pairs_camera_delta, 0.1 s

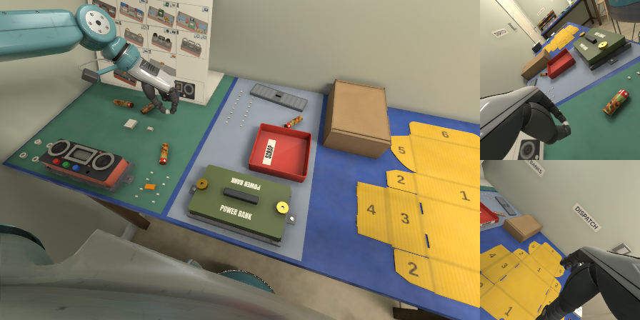R 500 84 134, 0 55 84, 31 -80 52, 96, tips 15 -12 123, 21 106 124, 4 106 125. L -205 -143 565, -5 55 83, -100 -4 -4, 1, tips 15 -36 124, 16 -59 125, 6 -44 68. Base. Head 18 57. Camera 471, 0 -54 -84

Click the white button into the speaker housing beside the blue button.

R: position x=+0 y=+0 z=+0 | L: position x=+6 y=+11 z=+32 rotation rx=+0.7 ry=-0.2 rz=-0.2 grip=-1 thumb thumb_x=+1 thumb_y=-4 thumb_z=-1 index index_x=+1 index_y=+5 index_z=-2 middle middle_x=+0 middle_y=+0 middle_z=+0
